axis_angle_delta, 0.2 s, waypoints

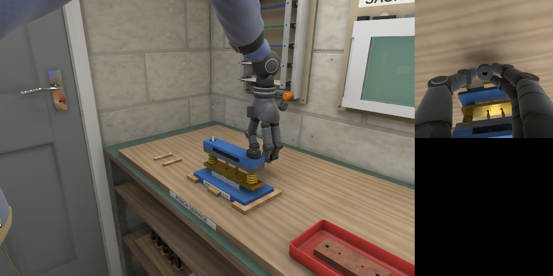R 838 122 841, -1 0 -100, 8 -100 -1, 26, tips 0 -24 176, 15 23 178, -15 24 178. Camera 450 -556 1170, 29 90 -34, 95 -32 -2

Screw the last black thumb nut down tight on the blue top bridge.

position: 0.0 0.0 5.1; rotation: 0.01 0.00 1.00 11.1; gripper: 1.1; thumb: 0.0 0.6 -0.3; index: 0.0 -0.4 -0.1; middle: 0.0 -0.5 -0.2
